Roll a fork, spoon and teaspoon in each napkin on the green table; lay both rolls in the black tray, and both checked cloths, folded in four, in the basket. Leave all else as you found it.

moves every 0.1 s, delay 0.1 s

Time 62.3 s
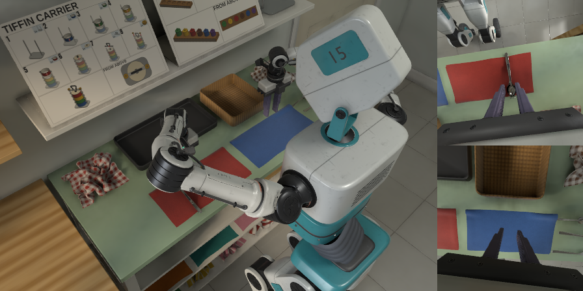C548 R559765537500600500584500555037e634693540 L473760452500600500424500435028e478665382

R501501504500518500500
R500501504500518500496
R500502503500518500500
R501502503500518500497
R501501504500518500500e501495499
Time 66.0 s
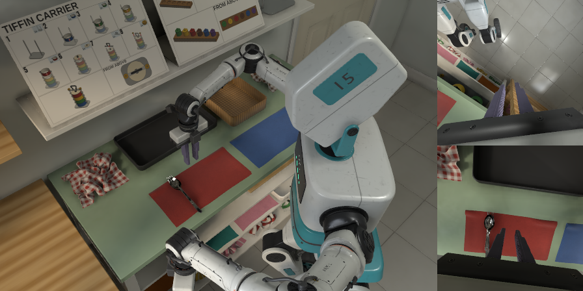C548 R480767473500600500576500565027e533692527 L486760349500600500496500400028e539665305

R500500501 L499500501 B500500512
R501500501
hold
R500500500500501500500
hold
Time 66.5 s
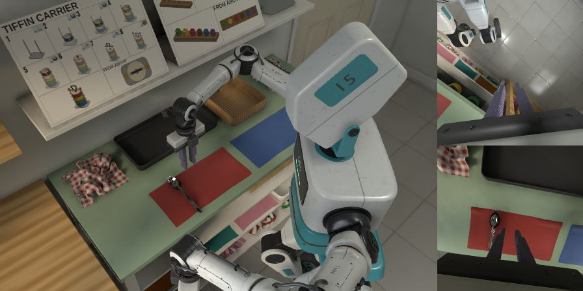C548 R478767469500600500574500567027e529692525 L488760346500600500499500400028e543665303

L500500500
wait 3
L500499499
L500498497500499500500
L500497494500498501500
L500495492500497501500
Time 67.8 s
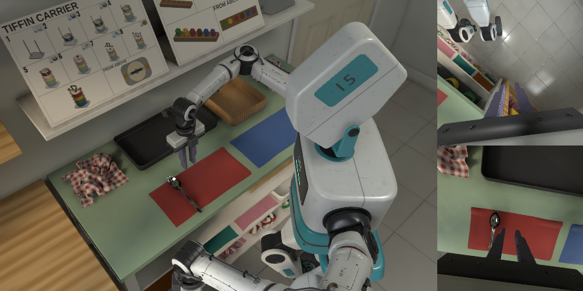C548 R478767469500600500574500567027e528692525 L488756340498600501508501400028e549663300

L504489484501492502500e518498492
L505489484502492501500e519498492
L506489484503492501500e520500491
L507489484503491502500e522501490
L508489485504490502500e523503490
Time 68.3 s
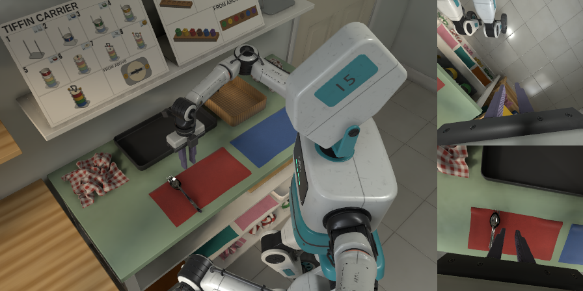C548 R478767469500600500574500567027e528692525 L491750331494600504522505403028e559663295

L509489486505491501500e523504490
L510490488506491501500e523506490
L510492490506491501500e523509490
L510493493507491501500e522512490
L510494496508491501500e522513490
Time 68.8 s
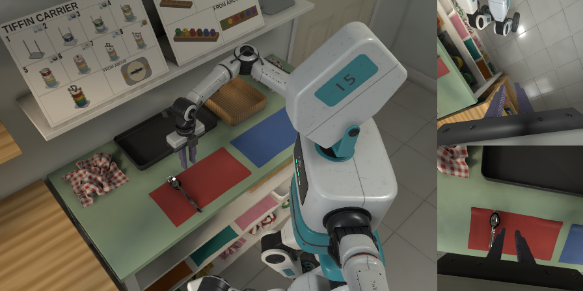C548 R478767469500600500574500567027e528692525 L496744324489599513539516409028e573666289

L510494499509492501500e521515490
L510495502510493501500e519518490
L509496506511494500500e517520490
L508497509512496500500e513522491
L507497513512497500500e511523492
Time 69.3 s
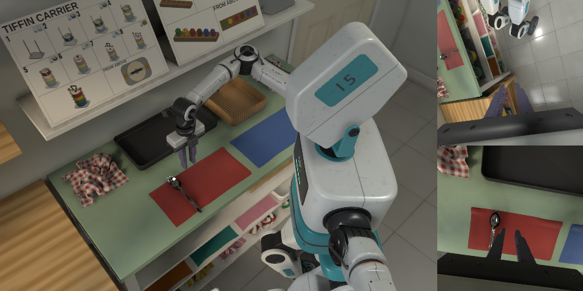C548 R478767469500600500574500567027e528692525 L501741324484594530551533421028e584676283

L506496516511499501500e507527492
L504495518511501501500e503526493
L501496520510504502500e499528493
L497497520509507504500e494529494
L493496521507510507500e489529495
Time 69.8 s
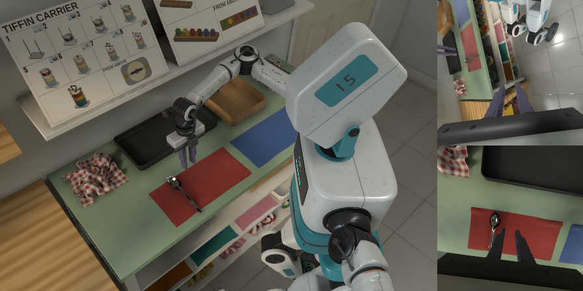C548 R478767469500600500574500567027e528692525 L504739333482585549550551430028e587690279

L489496521505513510500e485527496
L484497523502517513500e477525499
L479499525501519515500e469524501
Re501499500 L475501529500521515500e463521504
L473502534498522515500e454516508
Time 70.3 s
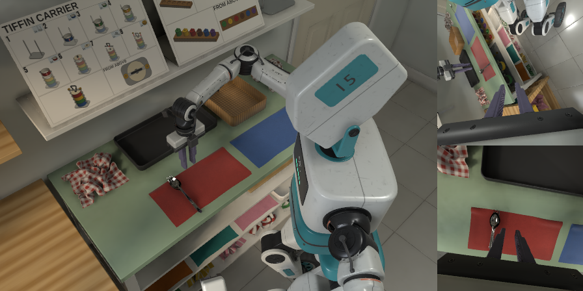C548 R478767469500600500574500567027e528692525 L496737346482577561517564425028e576705278

L471503541496524515500e447511513
L473505544496523512500e444504519
L476507544495521509500e449498521
L480509544494519507500e451493525
L483510543493517505500e453490529
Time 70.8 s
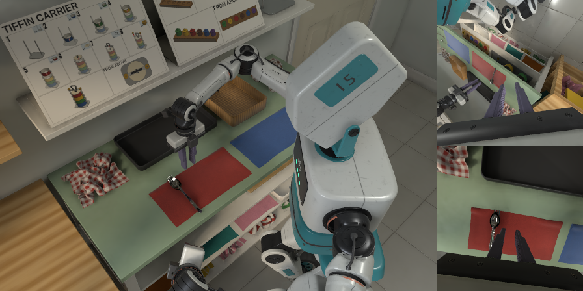C548 R478767469500600500574500567027e528692525 L482740367491578562470558424028e548709286

L486512542492515503500e457488531
Re500499500 L489513540492513502500e461487534
L491515539492511501500e465488536
L493516537492509500500e469488537
L495516535491508499500e473487538
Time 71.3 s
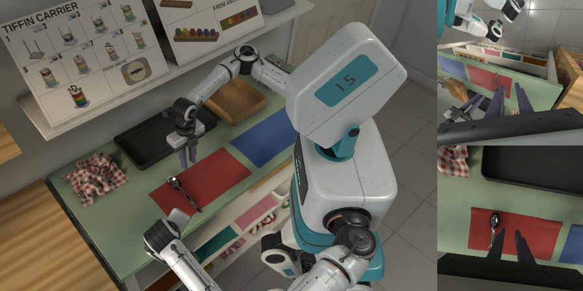C548 R478767469500600500574500567027e528692525 L475747390504586551446545429028e525703305

L497515532491507499500e477487538
L498515529491506500500e481488537
L498515527491505501500e485489535
L498513525491505501500e487490536
L498512522491505502500e490488535
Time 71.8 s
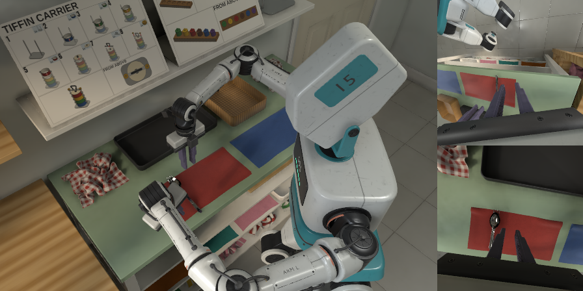C548 R478767469500600500574500567027e528692525 L473756408511593534437533430028e513696326

L498511519491504503500e492489534
L497509517492504503500e494491532
L497508515492504503500e496493530
L497506514493503504500e497493528
L498506512493503504500e499492526
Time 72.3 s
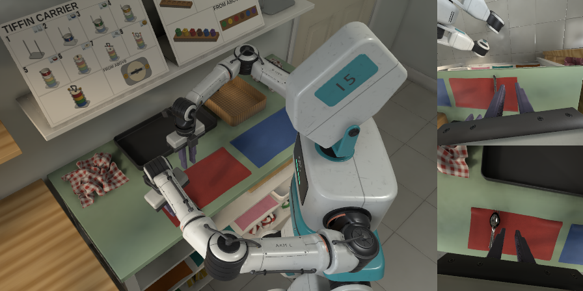C548 R478767469500600500574500567027e528692525 L472761418509598517430518431028e508691345

L498505510494503503500e500492524
L497503509495502503500e501493521
L497502508495502503500
L498502507496502503500
L498501505497501503500
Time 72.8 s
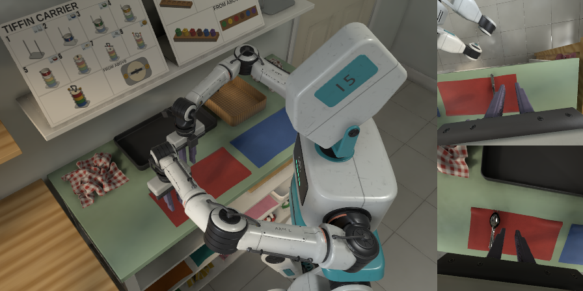C548 R478767469500600500574500567027e528692525 L471764424504600505425506434028e509688358

L498501504497501502500
L499501503498501502500e501496508
L500501503e501495505
L500500501
hold
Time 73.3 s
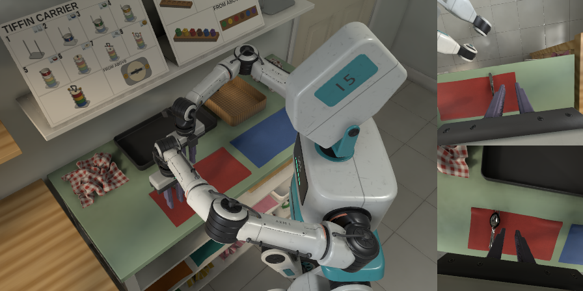C548 R478767469500600500574500567027e528692525 L470764426500600500424500435028e509686363

hold
L500499500499500500500
hold
R498500499 L500502500500500500500
R493501496 L500505500
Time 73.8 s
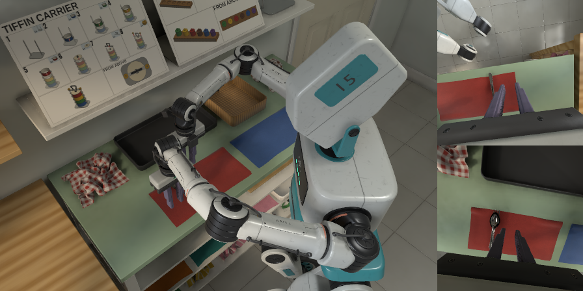C548 R478767469500600500574500567027e528692525 L470764426500600500424500435028e509686363

R486502491 L500509499
R479504486500501500500 L501513499
R472505481 L502517499
R465506478 L501520499
R463509477500501501500 L501521499
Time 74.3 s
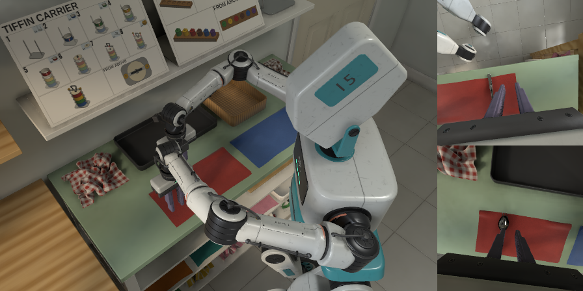C548 R469768463500600500575500566027e522693516 L470770426500600500424500435028e509689362

R465513478 L501522499
R470517481 L501521499
R476520486 L501519500e499507502
R484522491 L500516500
R491522495 L500513500
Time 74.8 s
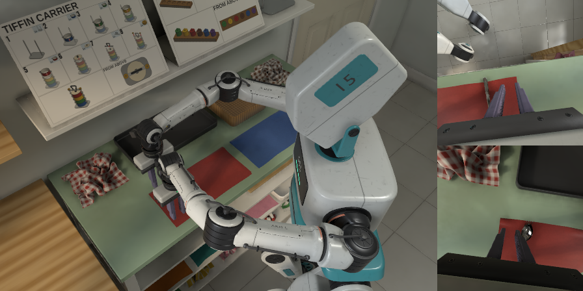C548 R452776452501600500576499565027e512700496 L471781425500600500424500435028e508695363

R496520498 L500511500
R498517500 L500509500
R500513500 L500507500
R500508499 L500504500
R500504500 L500502500
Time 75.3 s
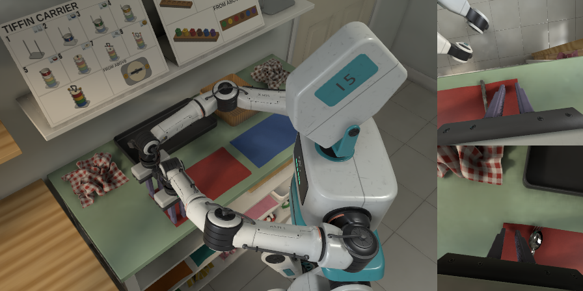C548 R449786451500600500576500565027e511705492 L471787425500600500424500435028e507698363

R500502500
hold
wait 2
R500501500 L500501500
R500502500
R500503500 L500502500
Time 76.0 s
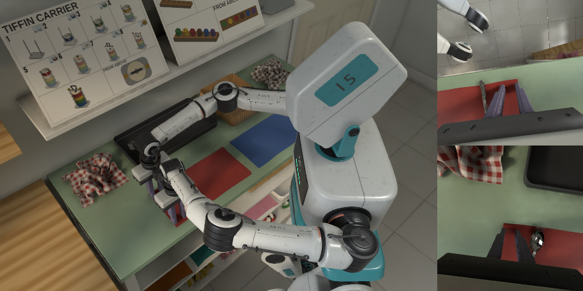C548 R449787451500600500576500565027e511706492 L471788425500600500424500435028e507698363

R500504500 L500502500
R500504500 L500502500
R500503500
R500503500 L500502500
R500504501
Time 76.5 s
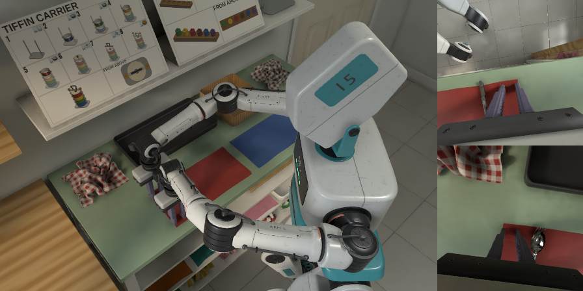C548 R449789451500600500576500565027e511707492 L471788425500600500424500435028e507699363

L500502500
L500502500
R500503500500501499500 L500502500
hold
hold
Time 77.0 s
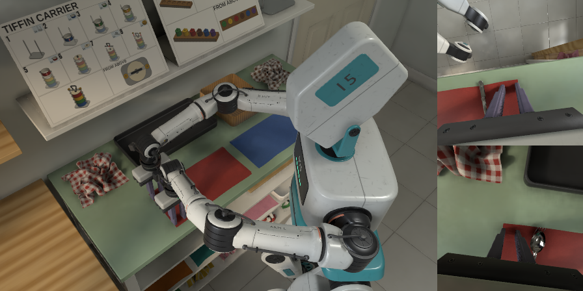C548 R449789451500600500576500565027e511707491 L471789425500600500424500435028e507699363

R500503501500500500496 L500502500500500500495
R501504501 L501503501
R501503502500500500490 L501503501500500500490
R502503502500500499490 L502503502500500500490
R502504502500500499496 L502503502500500500492
R503504503 L502503502
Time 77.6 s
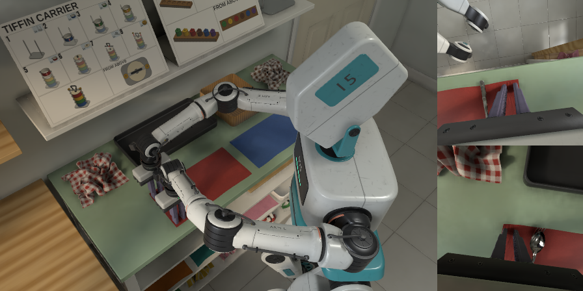C548 R450789451500600500576501565017e511707492 L471789426499600500424500435018e507699363

R503504503501500500493 L502503502500500499497
R503504503 L503503502
R503504504 L503504502500500500497
R503503504500500499497 L503504503
R503503503 L503503502500501499497
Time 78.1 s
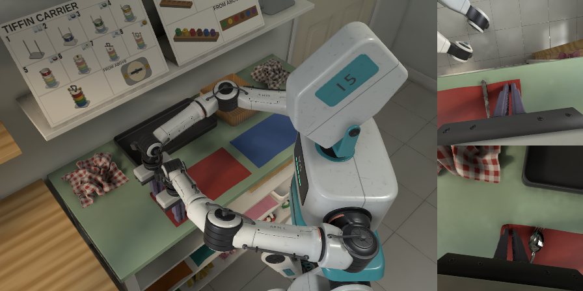C548 R450789452499600500576501565011e512707494 L472789426500600500425500434007e507699364

R503504503500500499497 L503503502
R503504503 L503504502500500500500
R503504503501500499500
hold
hold
